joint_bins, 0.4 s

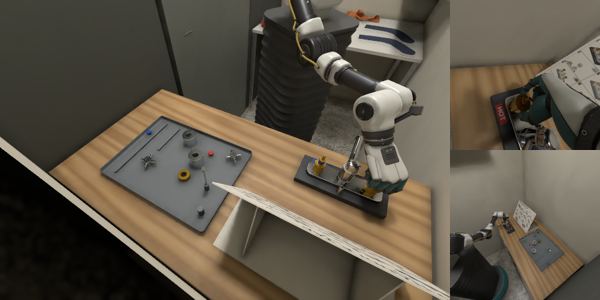R joints 43 0 53 0 -58 12, 675 -222 78, 2 12 -99, 99 -16 0, 22, tips 7 20 125, 23 69 125, 6 45 69, -10 42 61, -22 41 56. Torso joints 448. Base. Camera 804 -705 589, -61 20 -76, 36 93 -4

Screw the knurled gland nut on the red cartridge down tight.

128 128 128 128 128 128 24 129 116 129 124 139 130 128 128 128 128 128 128 128 128 128 128 128 128 128
